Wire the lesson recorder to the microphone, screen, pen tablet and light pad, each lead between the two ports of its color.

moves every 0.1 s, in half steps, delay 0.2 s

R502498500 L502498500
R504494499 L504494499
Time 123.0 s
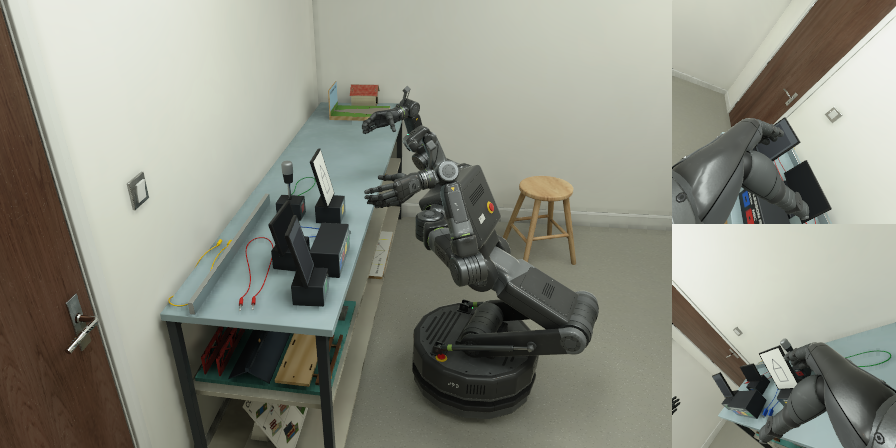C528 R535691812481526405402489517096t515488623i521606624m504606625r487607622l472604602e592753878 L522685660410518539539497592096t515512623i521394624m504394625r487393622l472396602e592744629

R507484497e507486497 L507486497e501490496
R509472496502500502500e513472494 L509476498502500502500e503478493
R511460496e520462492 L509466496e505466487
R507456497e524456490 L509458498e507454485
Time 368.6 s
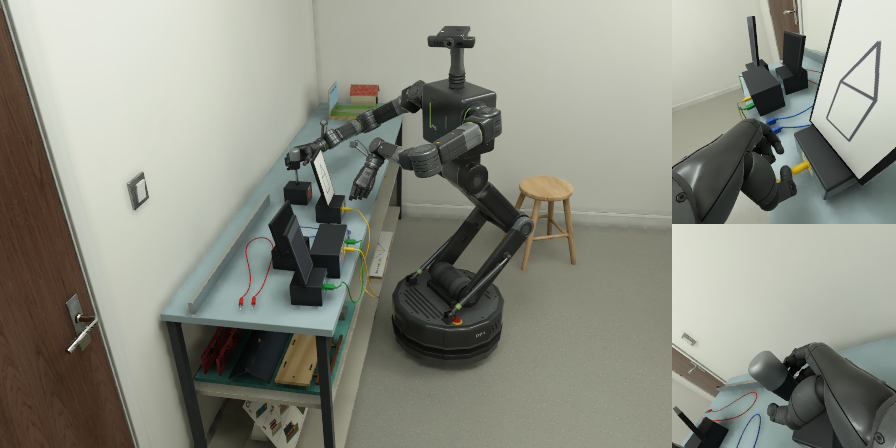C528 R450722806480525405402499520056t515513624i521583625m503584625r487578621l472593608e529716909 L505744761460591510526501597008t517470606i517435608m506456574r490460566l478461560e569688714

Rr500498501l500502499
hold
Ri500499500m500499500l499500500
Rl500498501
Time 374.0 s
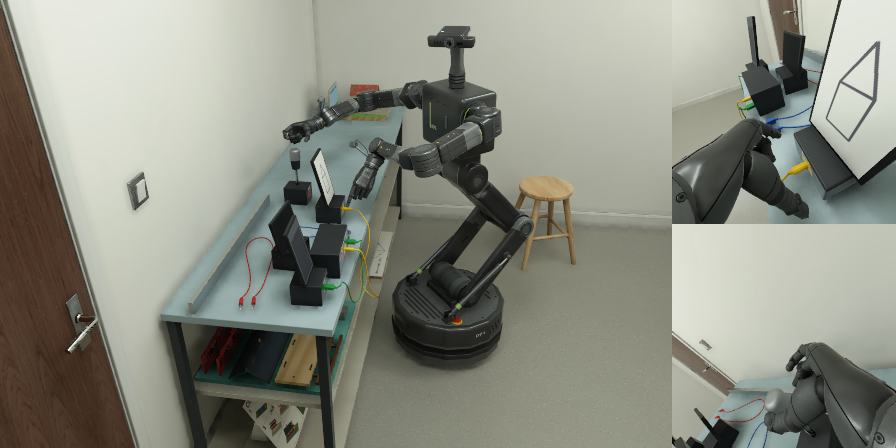C528 R450699817485526405401498515037t515508620i516577609m506544574r490540566l478539560e529695921 L504744761460591510526500597071t515512623i515395624m506456574r490460566l478461560e569688714

R513510484t501511492i501495500e500522492
R507504493500502500500t501510497i501495500e499508496
Rt500504499
Rt500501500i500498500
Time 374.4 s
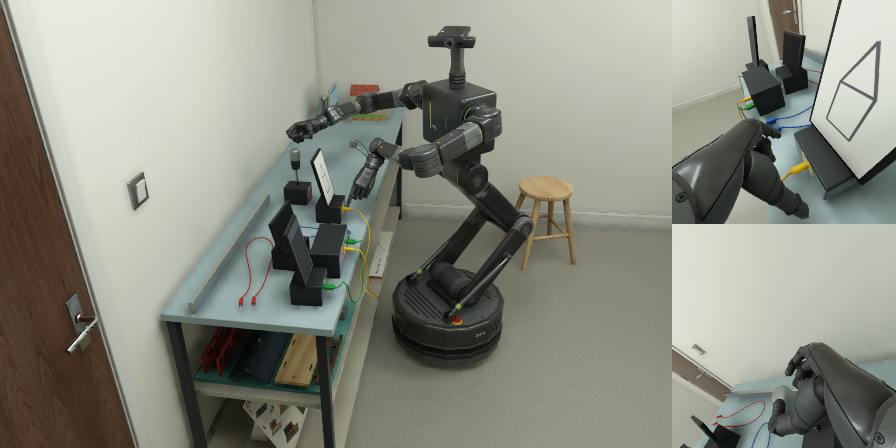C528 R452700815481526405402500520021t517520607i517569608m506544574r490540566l478539560e528697920 L504744761460591510526500597071t515512623i515395624m506456574r490460566l478461560e569688714

Rt500499500
R502494498t501503500 L502496498e502508502
R502484498t500502500i500499500e505510493 L502484500e514536503
R504466499t500505499i501495498m500500499r500500499l501500499e511516486 L502466500e527558509
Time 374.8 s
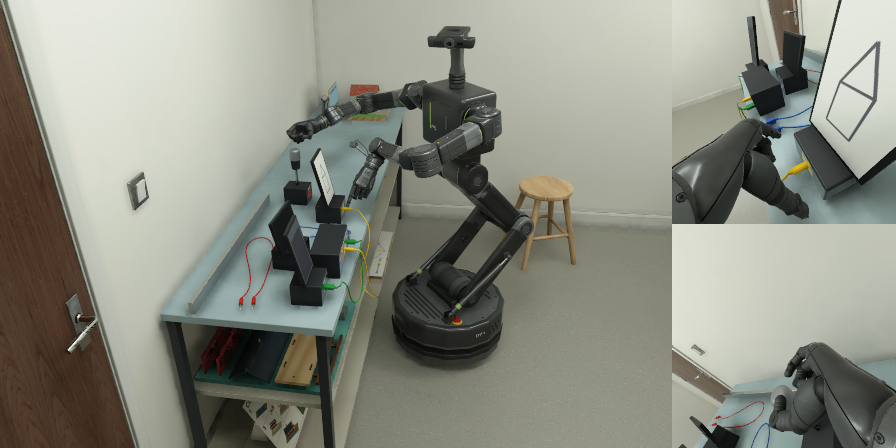C528 R452700815480526406402499520017t517523606i517567608m506544574r490540566l478539560e528697920 L504744761460591510526501597071t515512623i515395624m506456574r490460566l478461560e569689714

R504450499t500503500i499500500m500499500r501500500l501500500e514512482 L502452498e535560519
R504440499t500501500i499501500e510502478 L502444498e535550527
R502444498t500500501m500500501e510496478 L502446498e530536532
R502452498i500501500r499500500e510494480 L502452498e526526534
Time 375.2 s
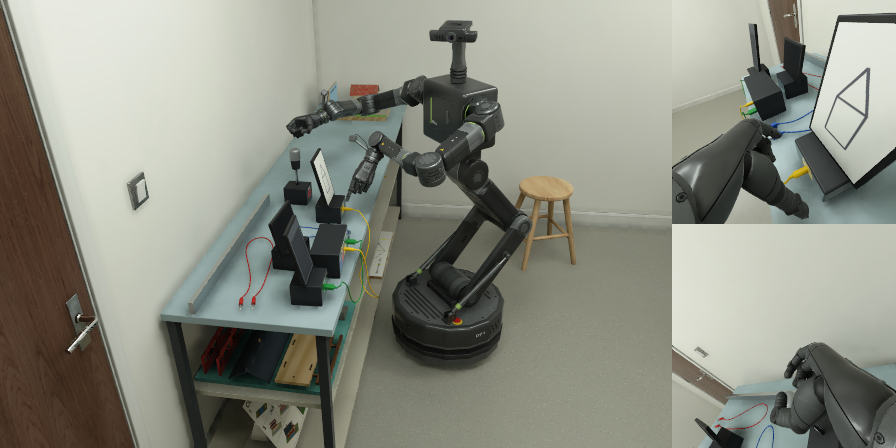C528 R452691815480526405402499520012t517527606i517566607m506543574r491540566l479539560e531699917 L504735761460591511526500597071t515512623i515395624m506456574r490460566l478461560e576700717

R500458498r499500500e510494480 L502458500e524520535
R500462498t500500499e511500476 L502462500e527524542
R502468498e514504472 L502468500e531528551
Re516516470 Le532538555
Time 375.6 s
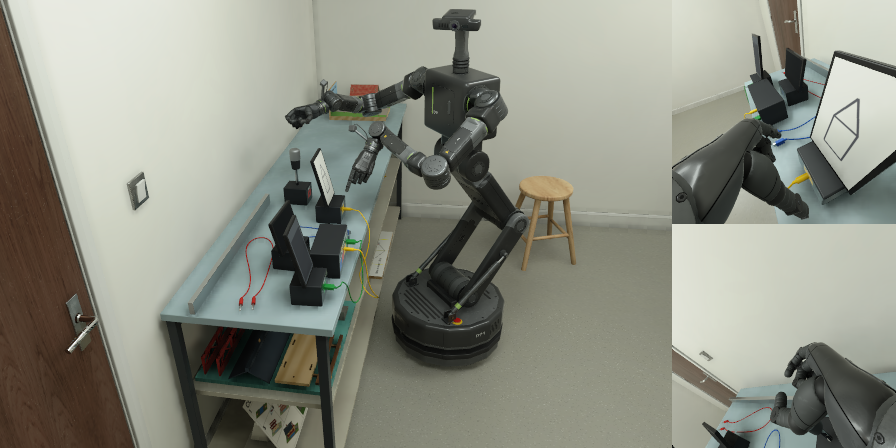C528 R452683815480526406402499520013t517527607i517567607m506543574r490540566l479539560e532698914 L504727761460591510526500597071t515512623i515395624m506456574r490460566l478461560e580703722

L502494498e521532541
hold
hold
hold
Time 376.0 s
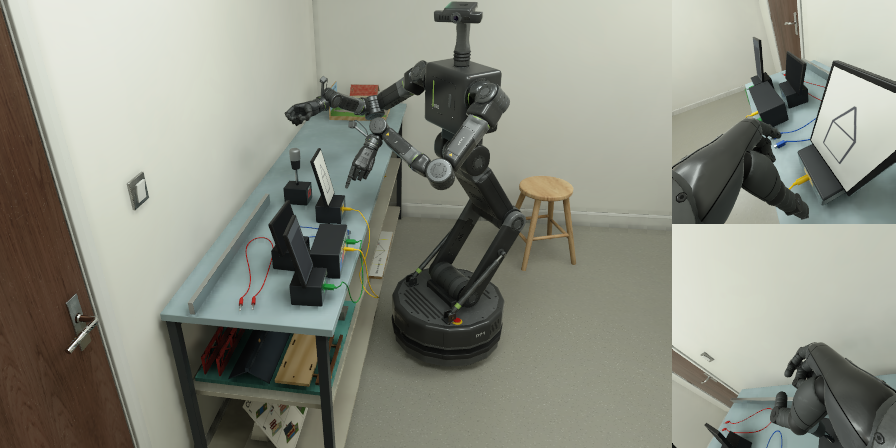C528 R452681815480526406402500520012t517527606i517567607m506543574r490540566l479539560e535700909 L504724761460591510526500597071t515512623i515395624m506456574r490460566l478461560e585710732

hold
hold
B504504502
B510512505
B518522508
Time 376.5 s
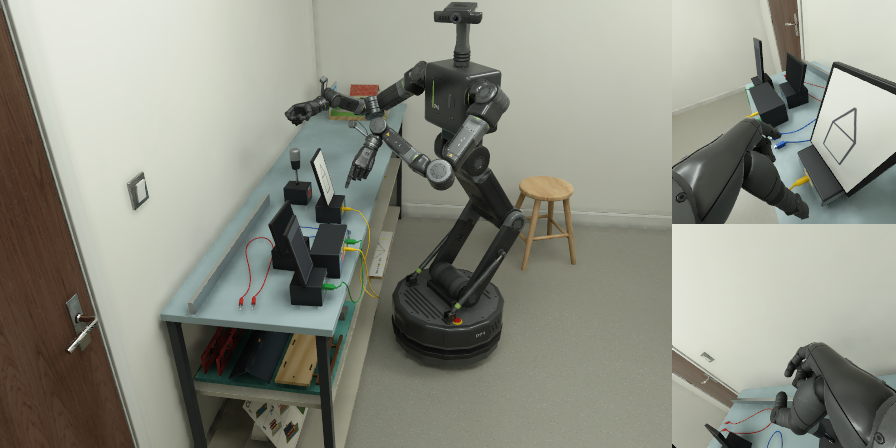C528 R452680815480526405402499520012t517527606i517567607m506543574r490540566l479539560e534700908 L504723761460591510526501597071t515512623i515395624m506456574r490460566l478461560e585710731

B524530511
B530537514
L499502494 B535543517
B539548518
